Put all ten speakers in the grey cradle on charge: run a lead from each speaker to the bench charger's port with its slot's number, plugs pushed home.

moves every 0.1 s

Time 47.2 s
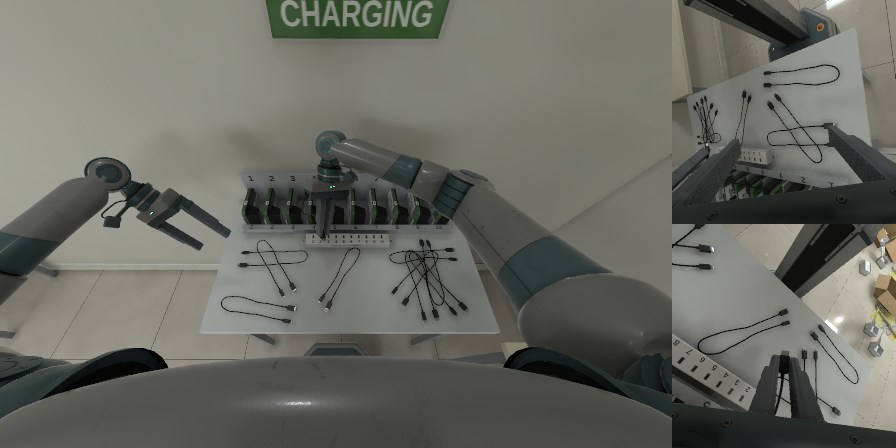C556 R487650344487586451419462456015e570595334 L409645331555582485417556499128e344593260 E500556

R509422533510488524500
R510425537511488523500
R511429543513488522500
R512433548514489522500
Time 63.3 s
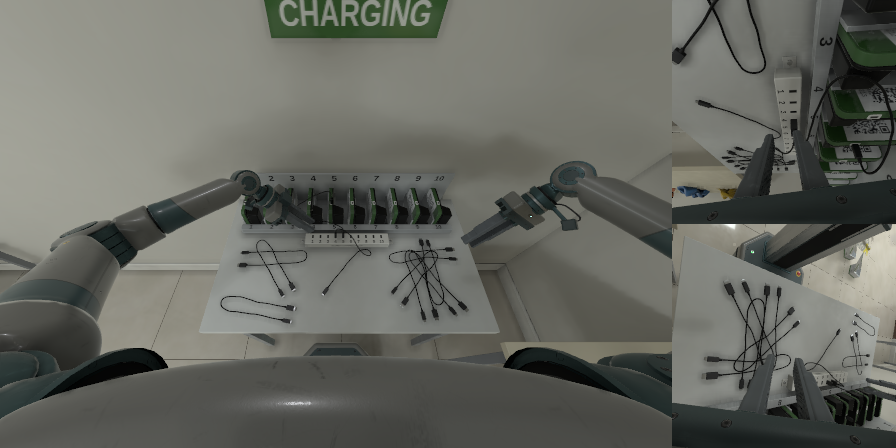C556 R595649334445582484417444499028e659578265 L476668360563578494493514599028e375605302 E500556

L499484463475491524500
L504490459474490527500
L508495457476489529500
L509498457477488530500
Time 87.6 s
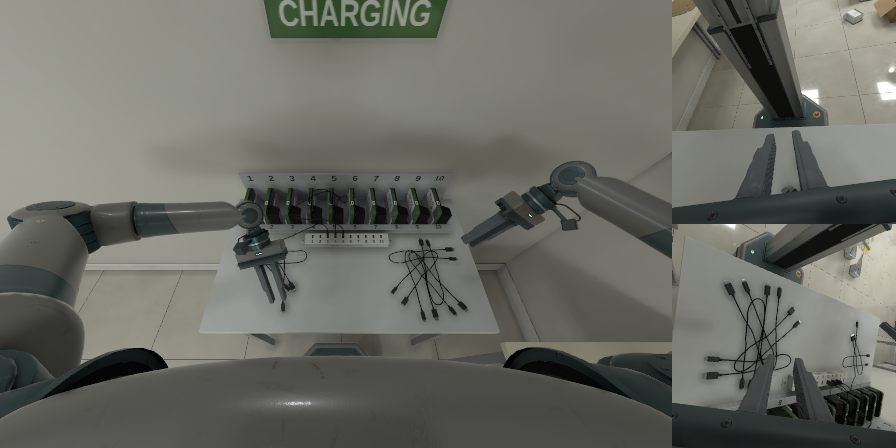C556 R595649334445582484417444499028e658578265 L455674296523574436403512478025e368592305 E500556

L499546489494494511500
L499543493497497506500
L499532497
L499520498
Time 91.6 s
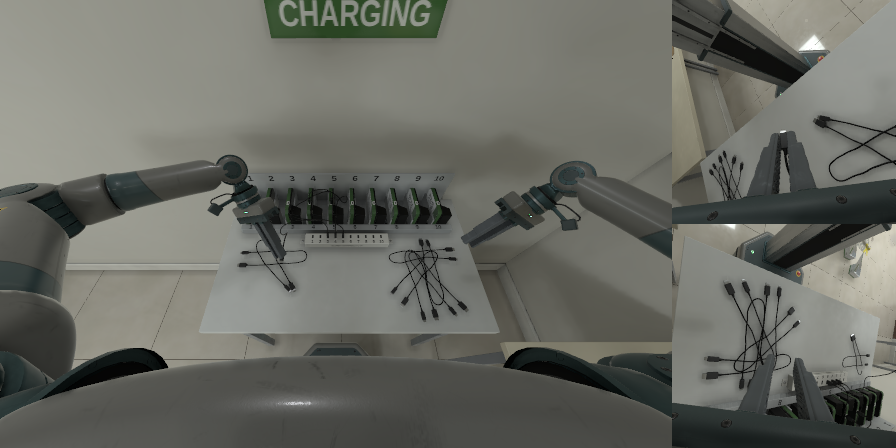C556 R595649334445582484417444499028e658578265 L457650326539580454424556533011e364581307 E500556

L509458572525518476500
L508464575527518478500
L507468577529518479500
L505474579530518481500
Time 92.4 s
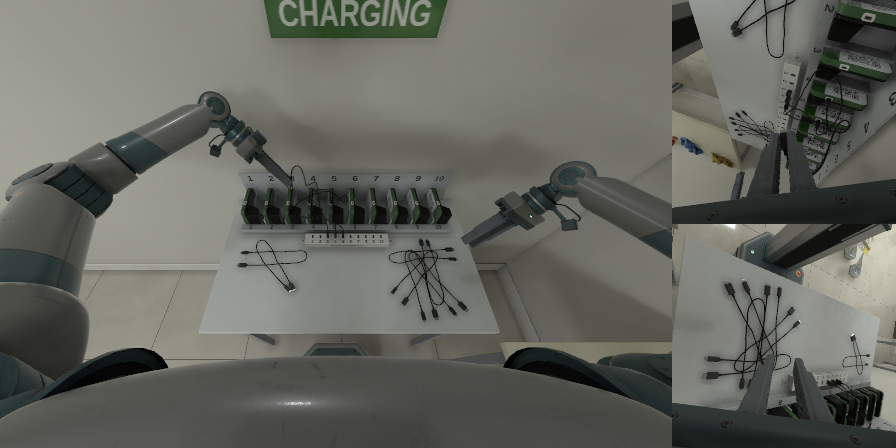C556 R595649334445582484417444499028e658578264 L460631380563576484479536591011e374579316 E500556

L480530549531514489500e510524498
L473548528526511492500e502531488
L471561512520508494500e500536483
L474566500513505496500e502535484
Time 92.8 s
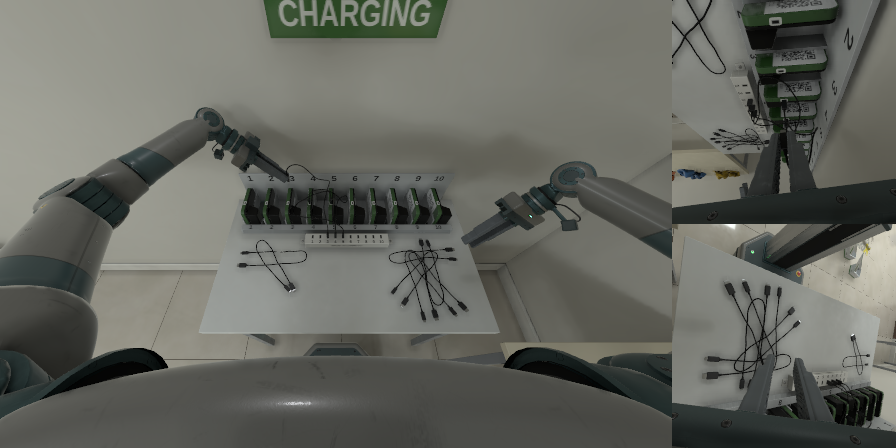C556 R595649334445582484417444499028e658578264 L454642392569572497495509599011e376588314 E500556

L481564495507502498500e506531488
L489552495
L494540496
L498525498
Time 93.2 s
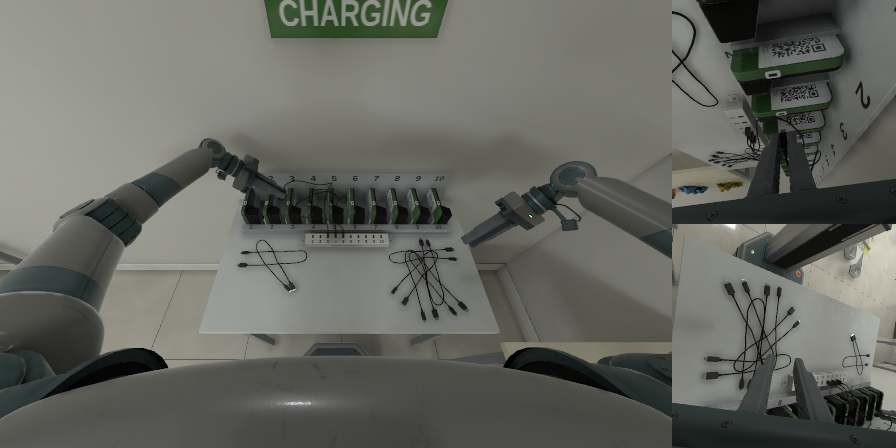C556 R595649334445582484417444499028e659578264 L448662392571570501499500600011e379598310 E500556

L499516498
L499507499
hold
hold
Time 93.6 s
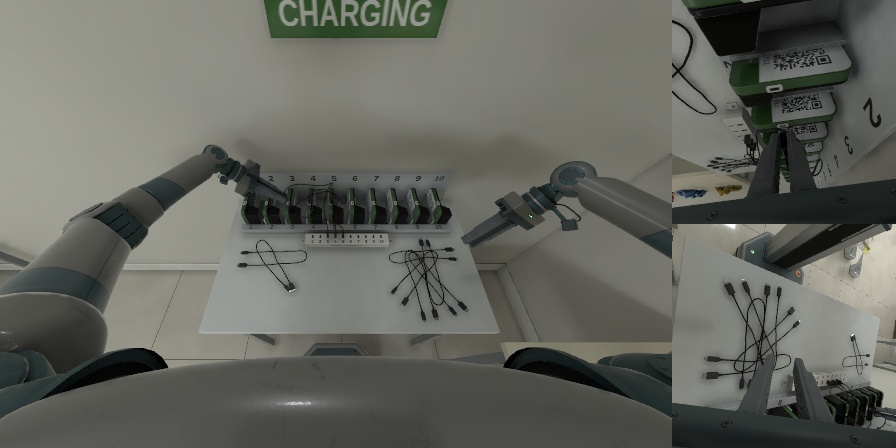C556 R595649334445582484417444499028e658578264 L448668392571571501498500600011e380599310 E500556

hold
L500500499501500500500
L501502498502500500500
L501504498
L501505498502500500500
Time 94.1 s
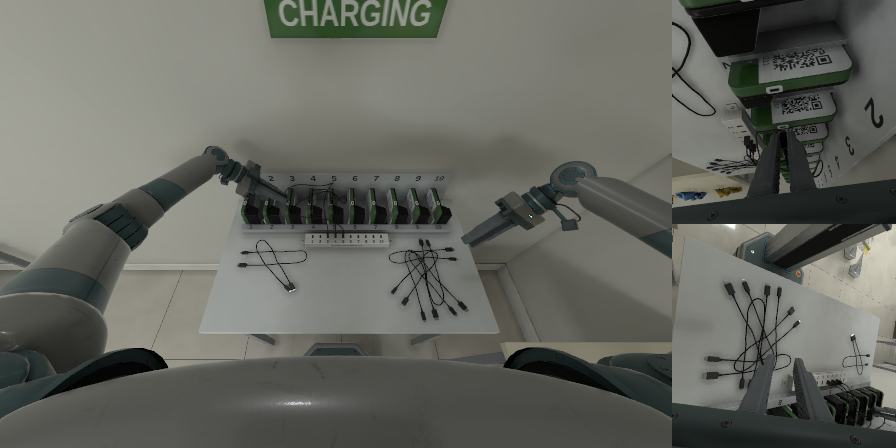C556 R595649334445582484417444499028e658578264 L448669392571571502498499600011e380600310 E500556

L500505499
L500505499
L499505499
L500506499
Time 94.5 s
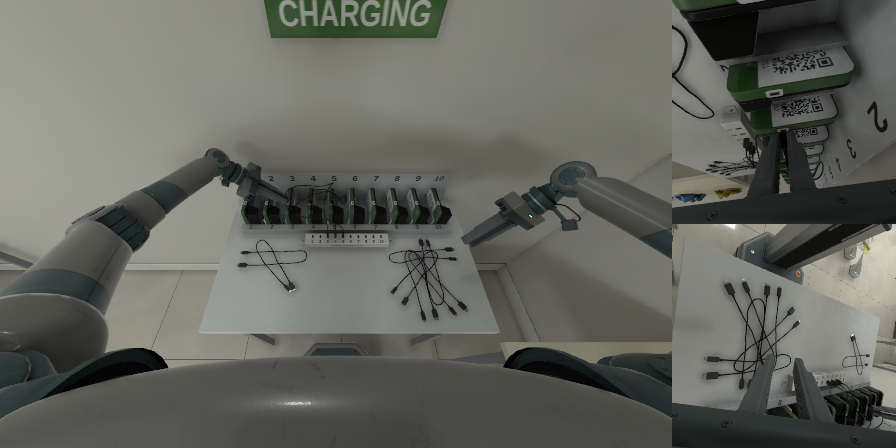C556 R595649334445582484417444499028e658578265 L448670392571570503498498600011e380601310 E500556

L500508499
L500509499
L499509499
L499508498
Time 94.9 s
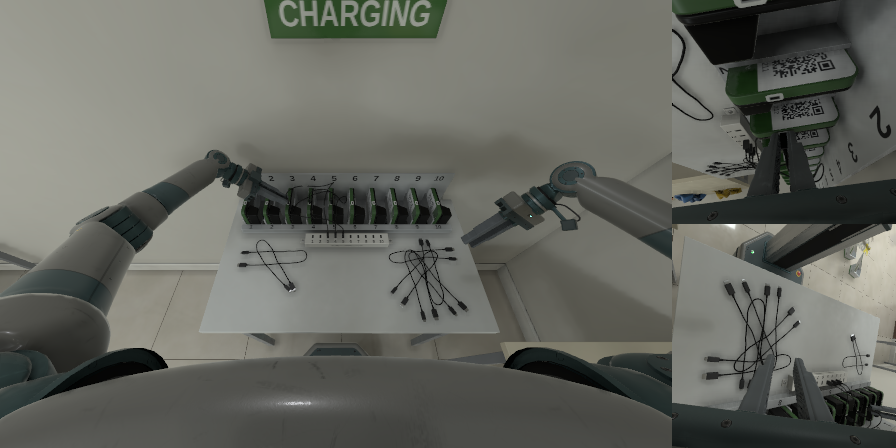C556 R595649334445582484417444499028e658578265 L448672392571570503499498600011e381602310 E500556

hold
hold
L499503498500500501500
L499500498500500500513
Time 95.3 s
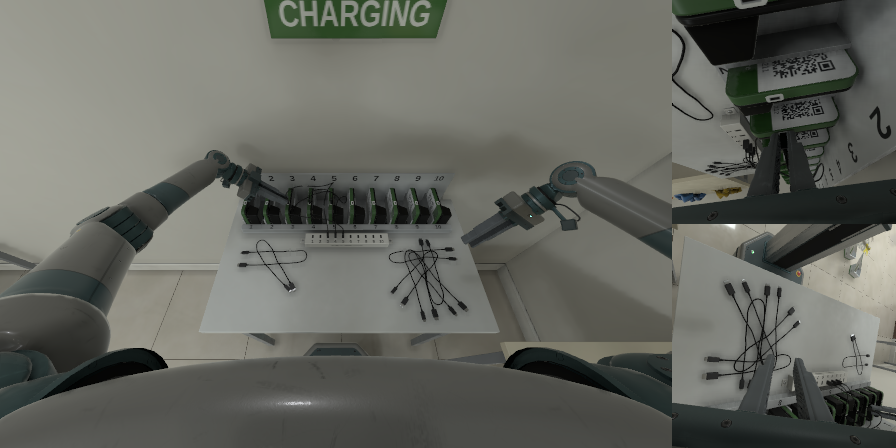C556 R595649334445582484417444499028e658578265 L448672392572570503498497600011e381602310 E500556

L500499498
L500497499
hold
hold
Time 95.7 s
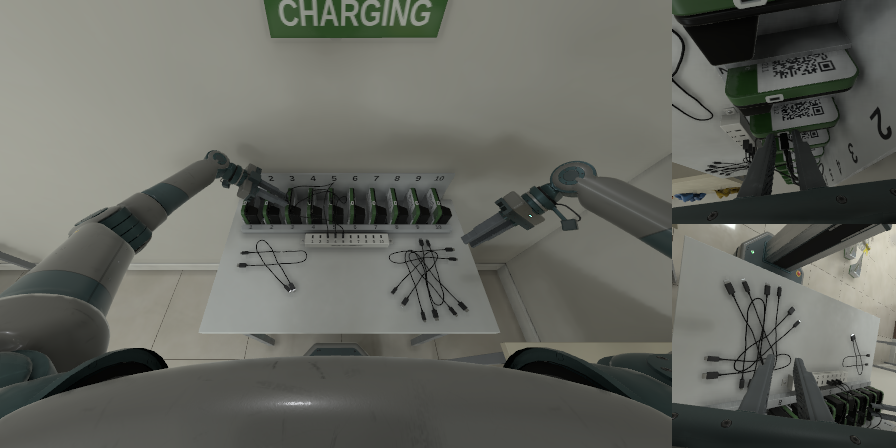C556 R595649334445582484417444499028e658578264 L448672392572570503498498600024e381602309 E500556

L496495499
L492492499
L483483499
L474475498500500501500
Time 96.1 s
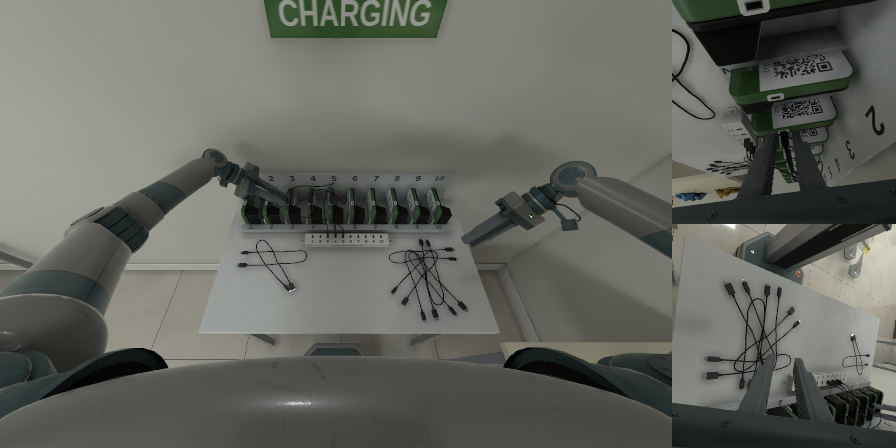C556 R595649334445582484417444499028e658578264 L446669391571570503498498600024e379601309 E500556

L464468494500500505500e475475495
L459466489500500510500
L458473481499500518500
L461484474499500526500
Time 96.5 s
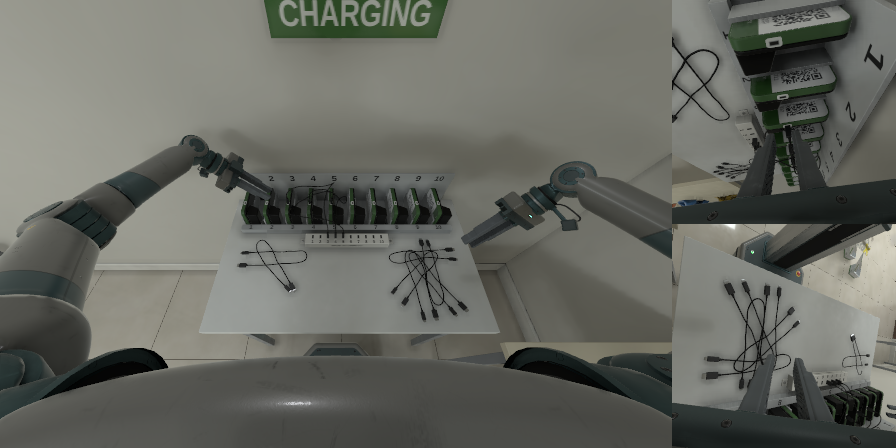C556 R595649334445582484417444499028e659578264 L433659388563577503498498600024e368591305 E500556

L465498466498500533500
L469509461498499537500
L472518458498499539500
L474523457498499539500
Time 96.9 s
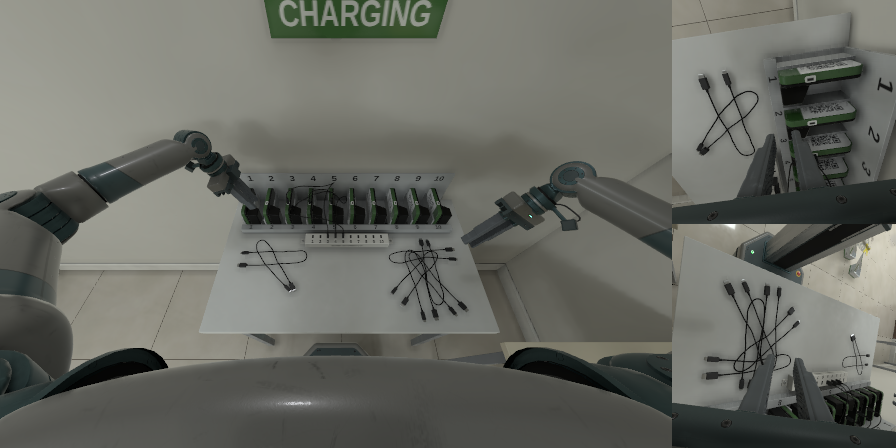C556 R595649334445582484417444499028e659578265 L422661376527596501498499600024e361582303 E500556

L475527458498499539500
L477529459498499540500e521504520
L478532460498499540500
L480534462499499540500
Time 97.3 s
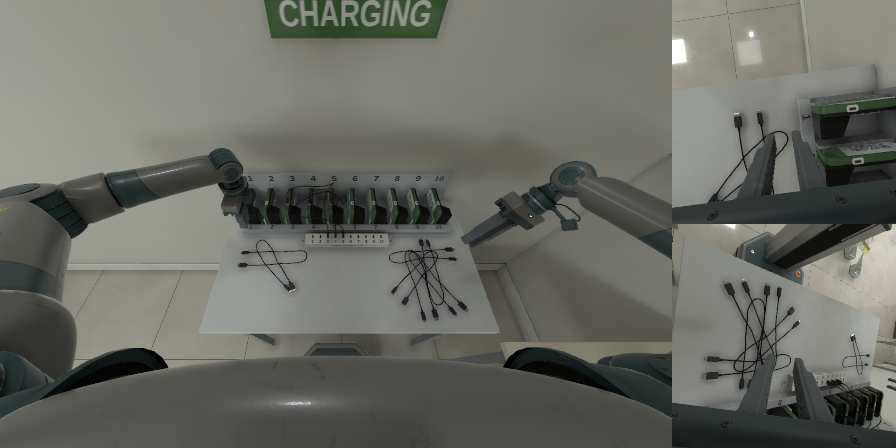C556 R595649334445582484417444499028e659578265 L414671362481598499496501600024e366582308 E500556

L483537466499499539500
L486539471499499537500
L490537477499499531500
L493533484500500524500
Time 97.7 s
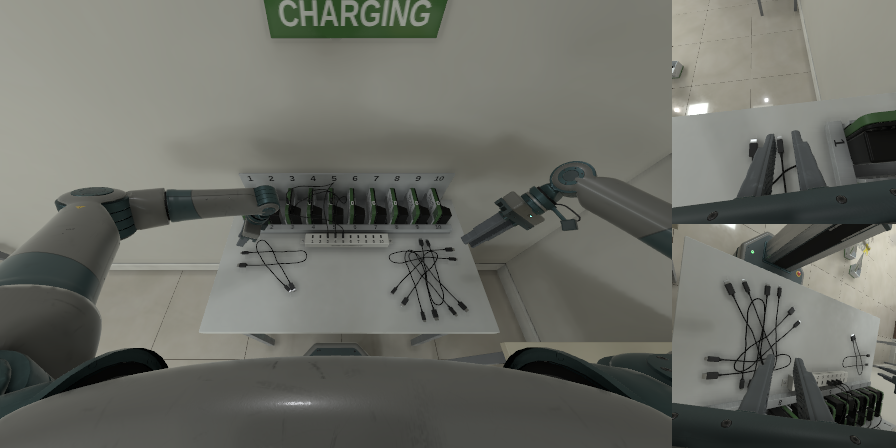C556 R595649334445582484417444499028e658578265 L409684352441581497495500600024e381594315 E500556

L496525490500500515500
L498517494500500508500
L499508497
hold
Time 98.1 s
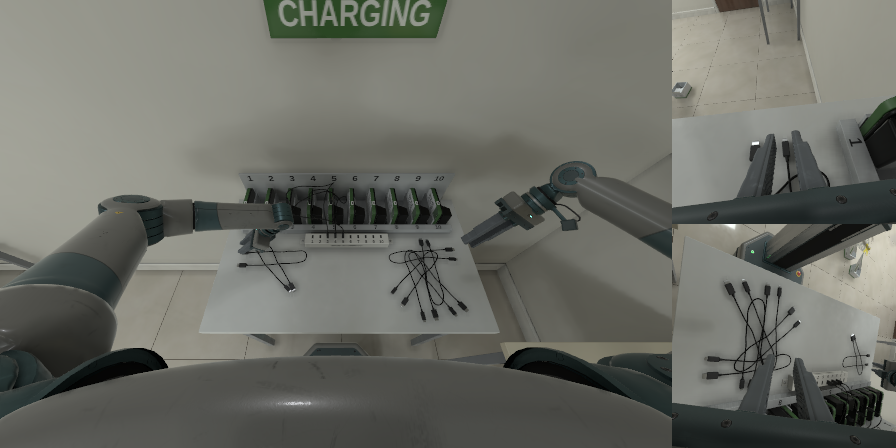C556 R595649334445582484417444499028e658578265 L408691349431572496494500600024e389600317 E500556

hold
hold
L499503499
L499507499
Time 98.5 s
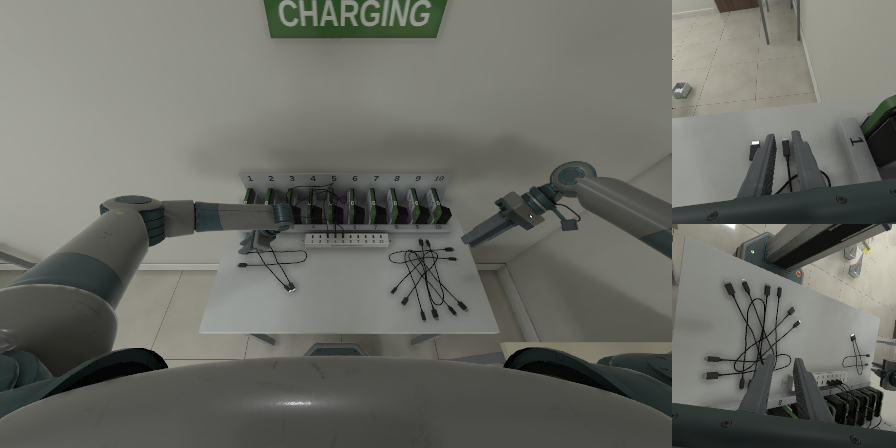C556 R595649334445582484417444499028e658578265 L408692349431572496494500600024e390600317 E500556

L499513499500500501500
L500517499
L500517499
L499514499500500501500
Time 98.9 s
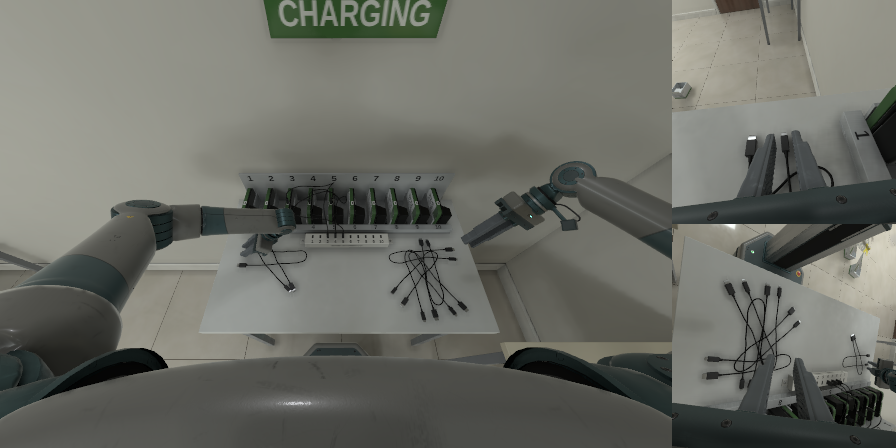C556 R595649334445582484417444499028e658578265 L408697349430571496494500600024e392604316 E500556

L499510499
L499506500500500500500
hold
L499501499
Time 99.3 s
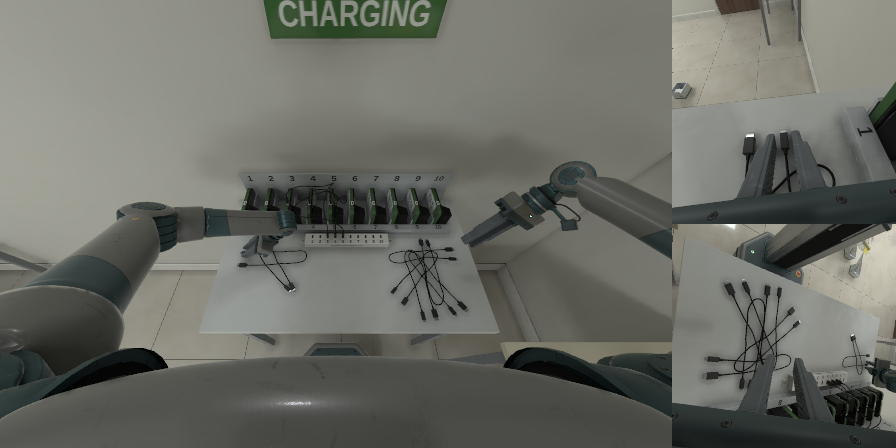C556 R595649334445582484417444499028e658578265 L408699349429571496494500600024e394605316 E500556

hold
L499501499500500500476
hold
L499501499
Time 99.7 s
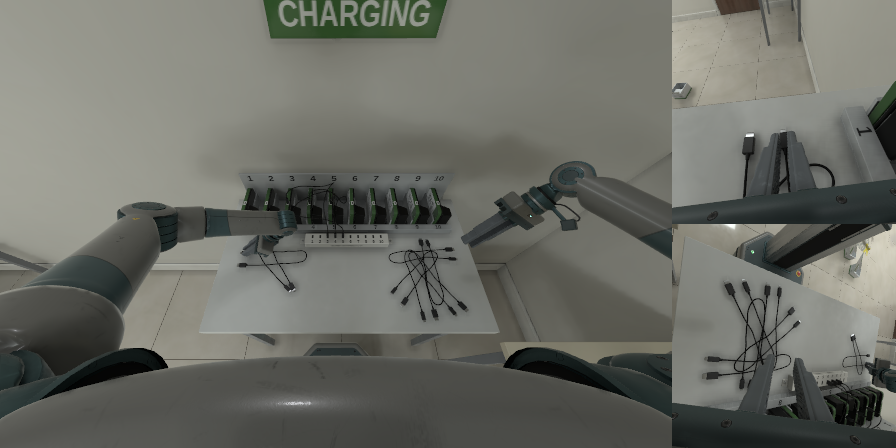C556 R595649334445582484417444499028e658578265 L408699350429570496494500600011e394605316 E500556

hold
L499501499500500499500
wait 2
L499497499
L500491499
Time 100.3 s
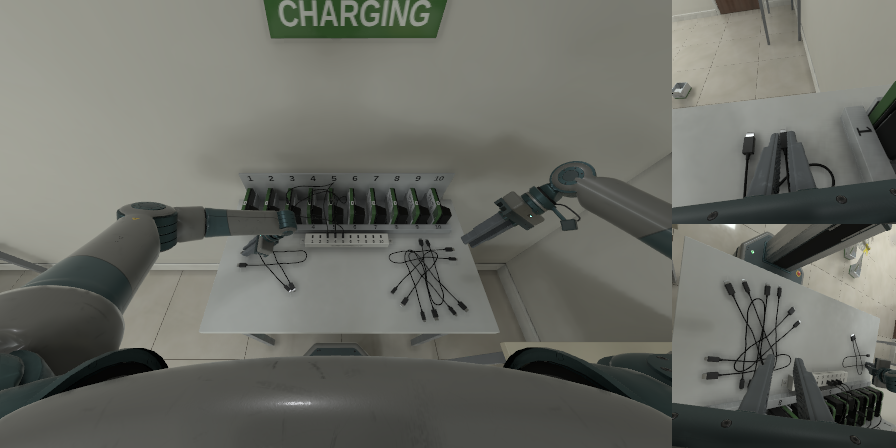C556 R595649334445582484417444499028e658578265 L408699349429571496494500600011e394605316 E500556

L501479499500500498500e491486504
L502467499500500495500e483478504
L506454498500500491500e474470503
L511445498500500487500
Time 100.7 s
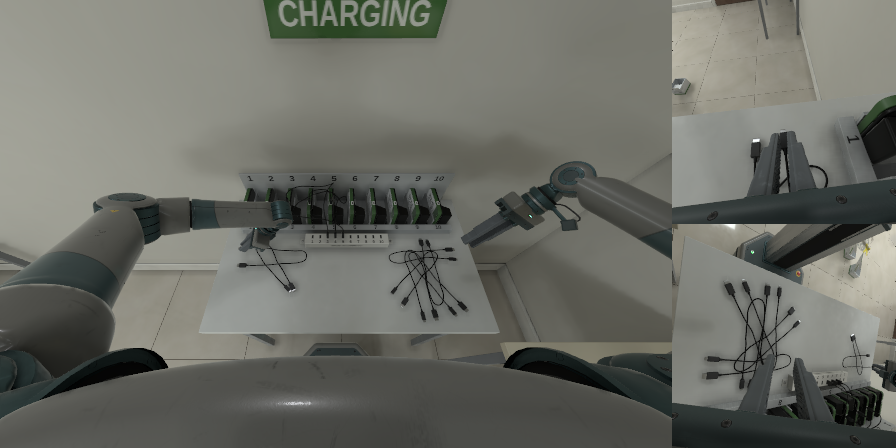C556 R595649334445582484417444499028e658578264 L409690349433574497495500600011e388599317 E500556

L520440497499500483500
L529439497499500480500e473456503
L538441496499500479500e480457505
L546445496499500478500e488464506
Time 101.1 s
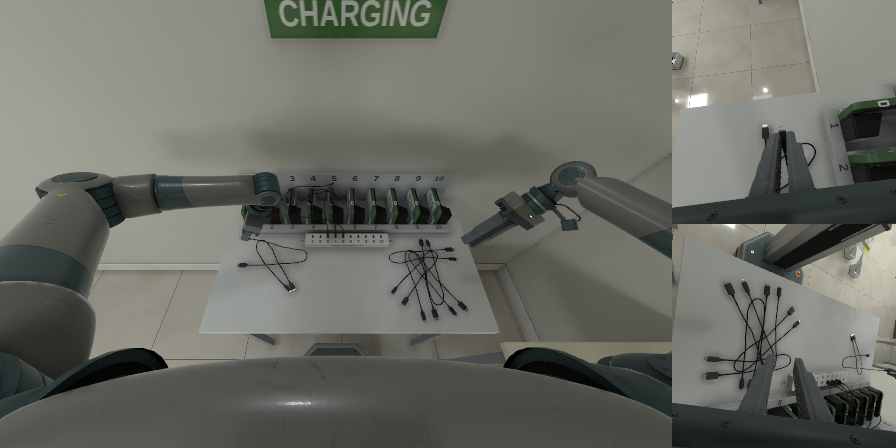C556 R595649334445582484417444499028e658578265 L420667349454589497496501600000e378585317 E500556

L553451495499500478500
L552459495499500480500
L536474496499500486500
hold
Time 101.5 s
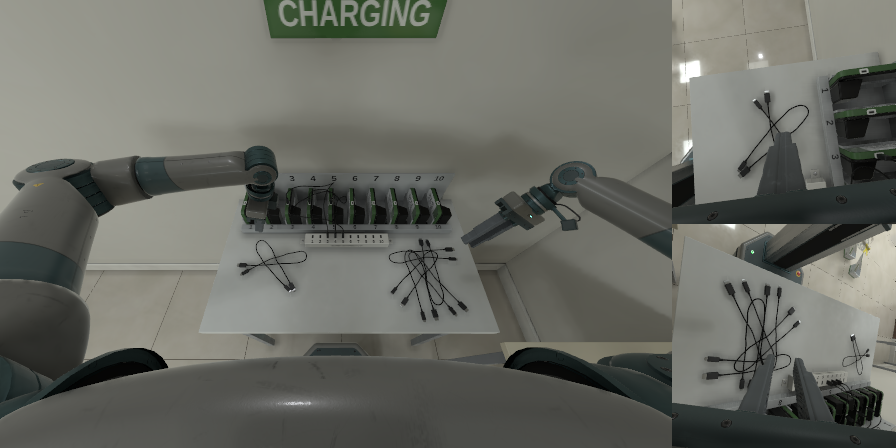C556 R595649334445582484417444499028e658578265 L436654348473596497496502600000e376578318 E500556

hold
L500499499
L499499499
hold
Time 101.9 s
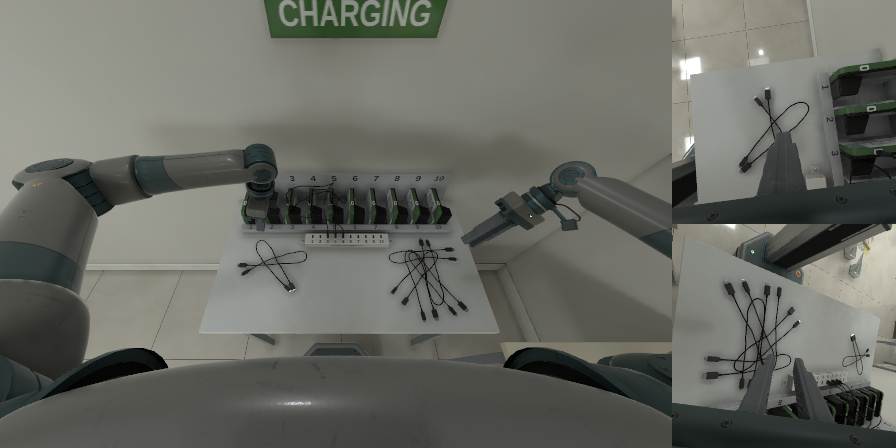C556 R595649334445582484417444499028e658578265 L437654348474597497496502600000e376578318 E500556

L499499499500500500510
L496502497500499501507
L492507494499496503514
L484516487497491506500
L476526480495486510522e505513499
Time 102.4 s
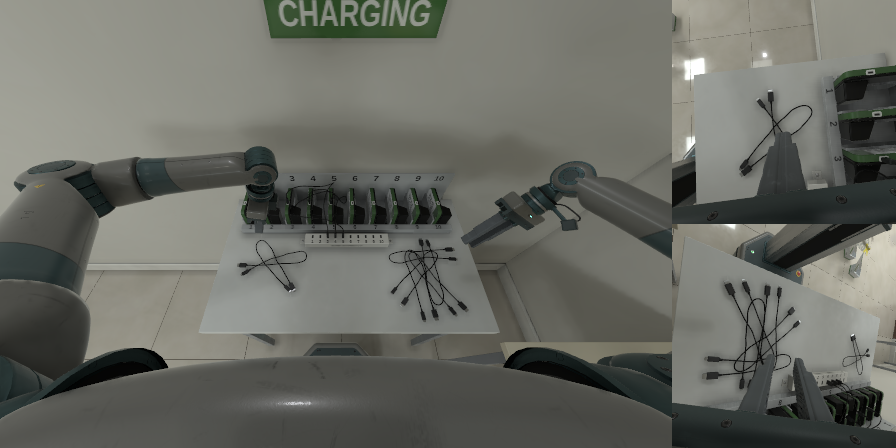C556 R595649334445582484417444499028e658578265 L434656346471596494492504600000e376579318 E500556

L468537473494480515500e508515500
L461546468494476519511e513513504
L460552468494475522500e517518505
L462555470495476523500e522526504
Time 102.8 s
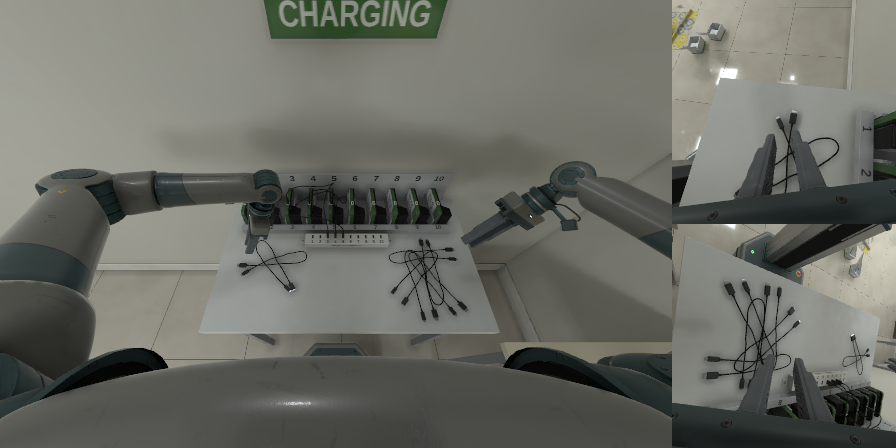C556 R595649334445582484417444499028e658578265 L424669338458589480469507595024e379584318 E500556

L469553475496480521500e527525507
L477547481497484517500e527523506
L486536488499489511500
L492524494500494506500
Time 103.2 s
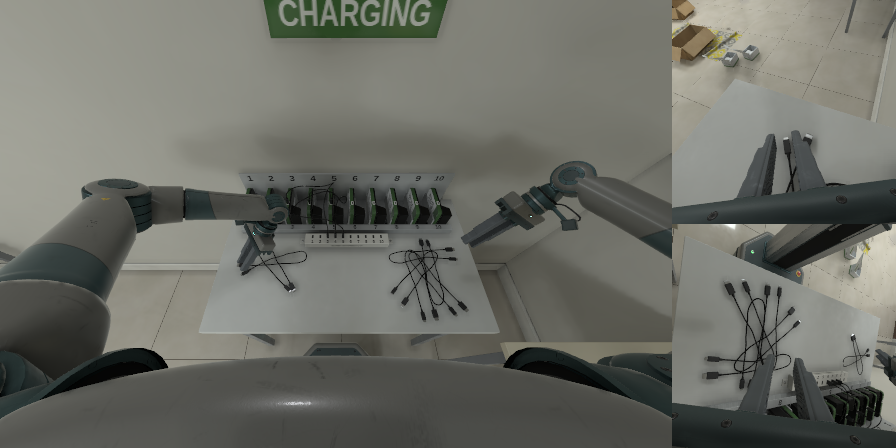C556 R595649334445582484417444499028e658578264 L414688329445575462445501583024e387592320 E500556

L496513497
hold
hold
L500500499
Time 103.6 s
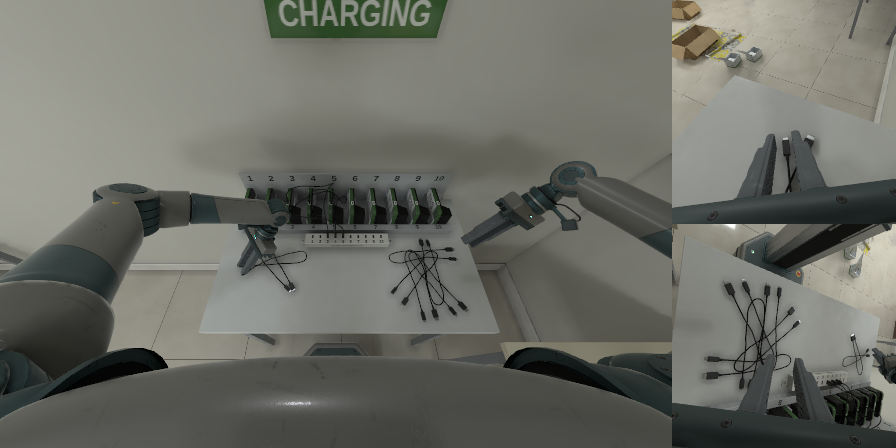C556 R595649334445582484417444499028e658578265 L413691329444573461443500582024e389595320 E500556

hold
hold
L499504499500500501497
L499509499499500502496
L499514499498500503500
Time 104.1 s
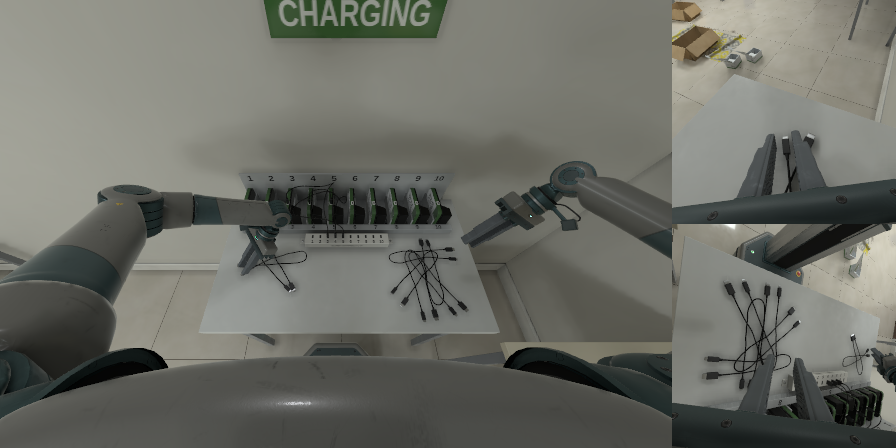C556 R595649334445582484417444499028e658578265 L413693329443572461443500582024e390596320 E500556

L499516500
L499514500499500502500
L499509499
L499504499500500500497
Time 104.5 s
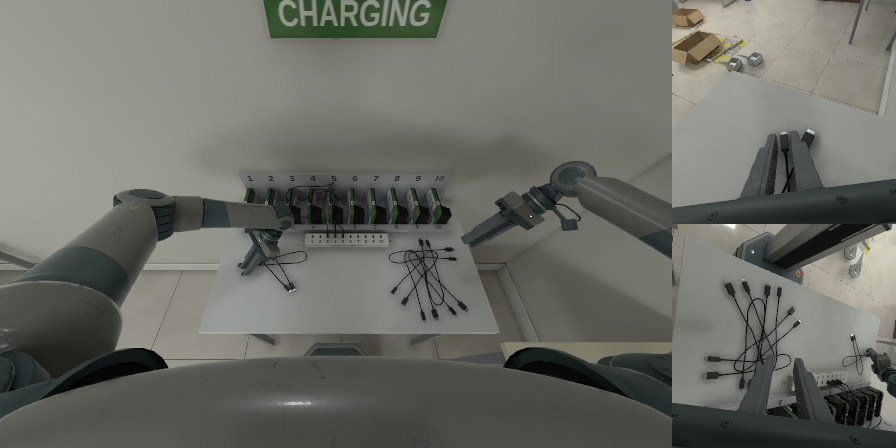C556 R595649334445582484417444499028e658578265 L413697329441570460443499582017e394599320 E500556

L499503498
L499503498500500499497
hold
L499503498500500499497
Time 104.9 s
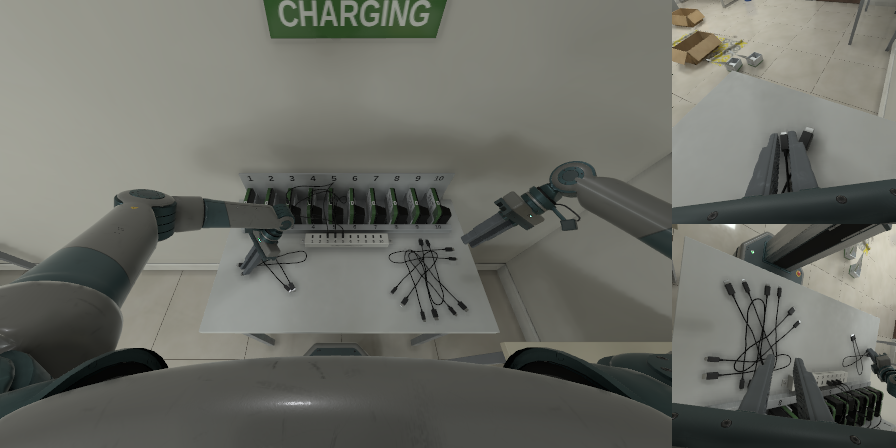C556 R595649334445582484417444499028e658578265 L413697329441570460443499582012e394599320 E500556

hold
L499503499500501499497
hold
hold
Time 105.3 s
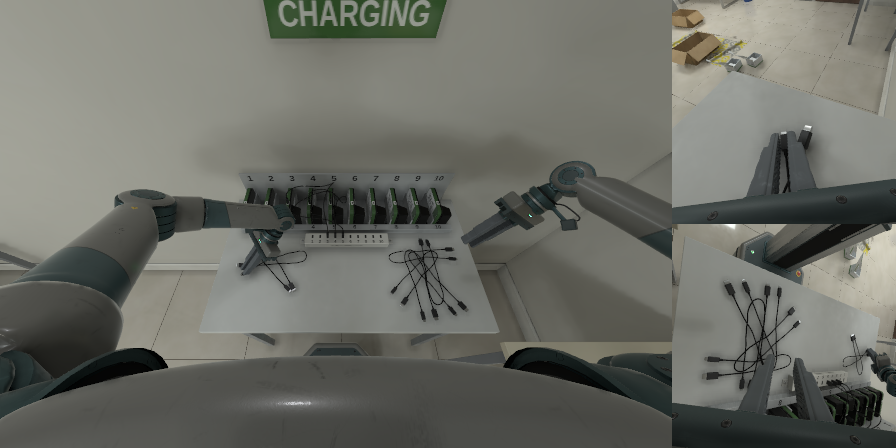C556 R595649334445582484417444499028e658578265 L413697329441570460443499582011e394600320 E500556

hold
L499504499
L499506499
L499507499
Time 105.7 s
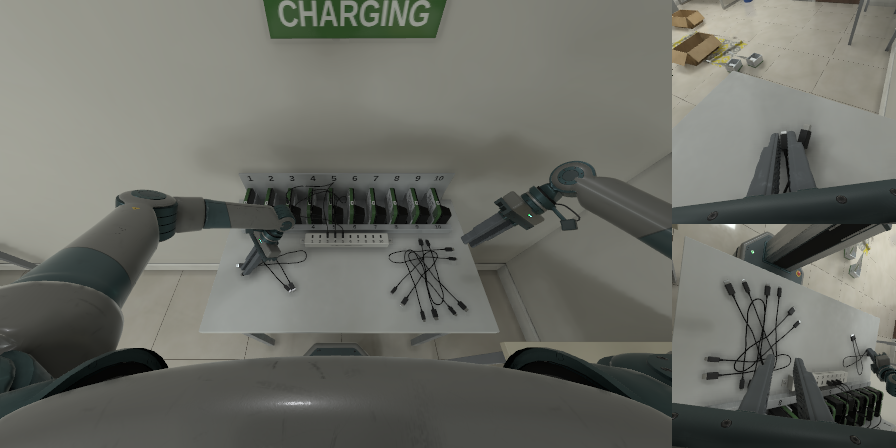C556 R595649334445582484417444499028e658578265 L413698329441570460443500582011e395600321 E500556

L498507500
L498505500500500499508
hold
L498503500501500499500
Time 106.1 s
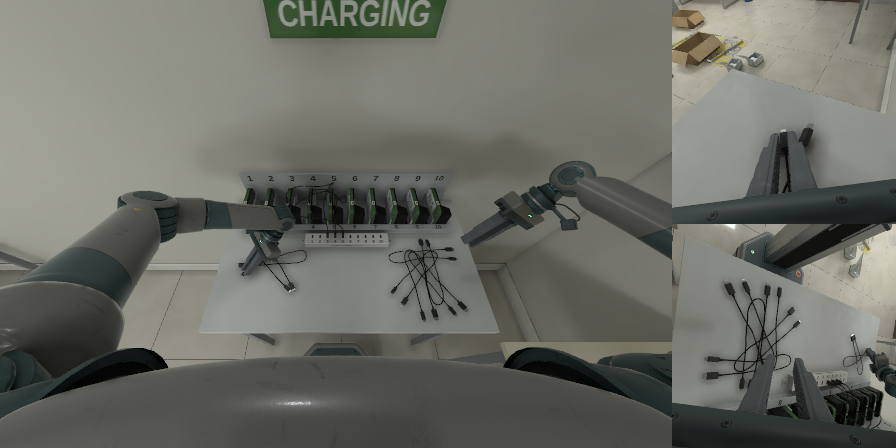C556 R595649334445582484417444499028e658578265 L413699329441570459443500582012e395601320 E500556

hold
hold
hold
hold
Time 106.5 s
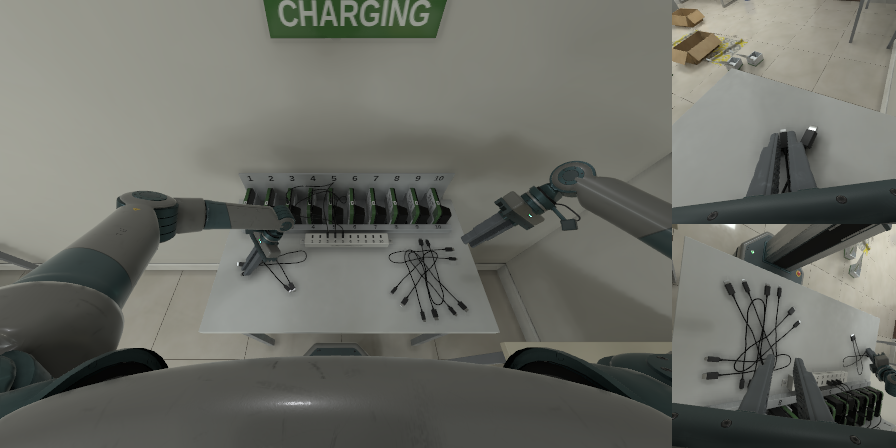C556 R595649334445582484417444499028e658578265 L413699329442570459443500582012e395600320 E500556

L498501500501500500490
hold
hold
hold
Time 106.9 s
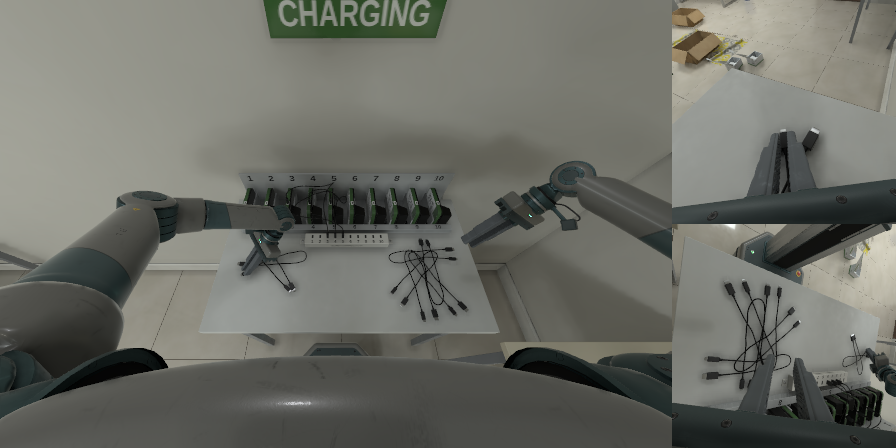C556 R595649334445582484417444499028e658578265 L413699329442570459443500582011e395600320 E500556

hold
hold
L499497499
L500491499
L501480499500500498500
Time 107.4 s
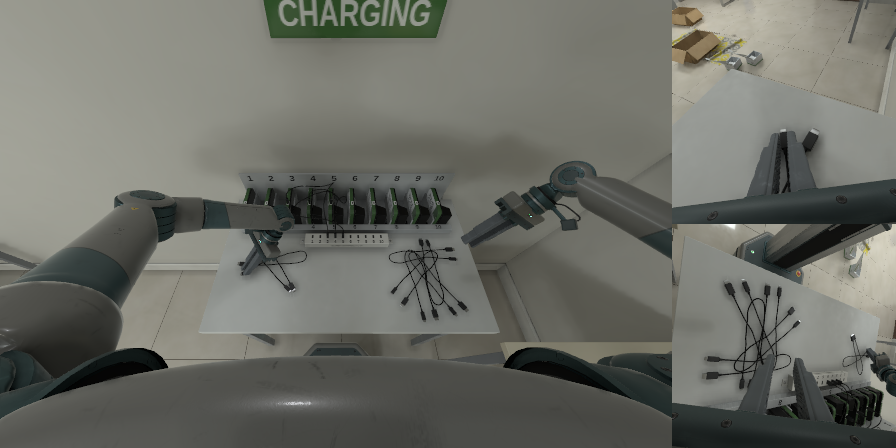C556 R595649334445582484417444499028e658578265 L413698329442571460443500582011e394600320 E500556

L502468498499500495500
L505456496499501490500e472468501
L509446495500502485500
L516440493500502482500
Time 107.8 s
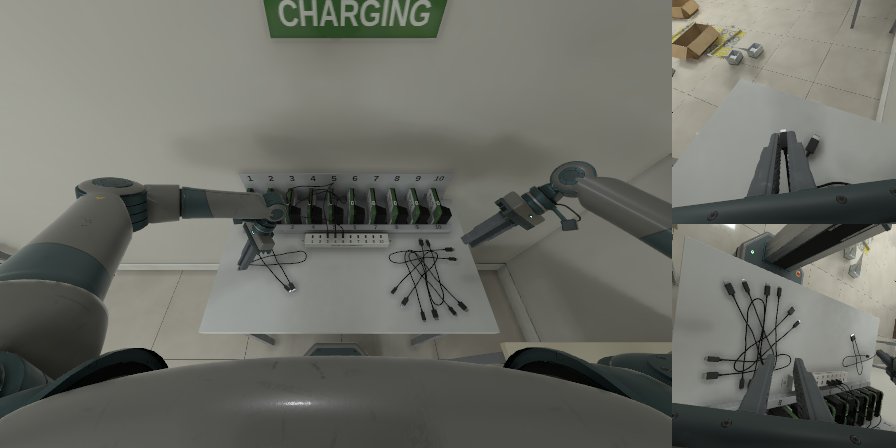C556 R595649334445582484417444499028e658578264 L416682328450578462445506584011e385590319 E500556

L523439491500502479500
L531441488500503478500
L538444486500504477500
L545449484501504477500
